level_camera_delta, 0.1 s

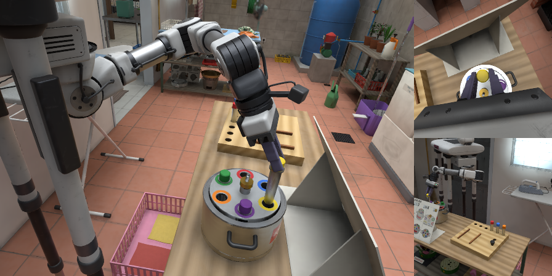R 168 311 435, 47 87 -15, -31 0 -95, 26. Base. Camera 570, 4 52 85, 100 -7 0

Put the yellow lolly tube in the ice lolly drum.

R500520498500500500490 B500500500
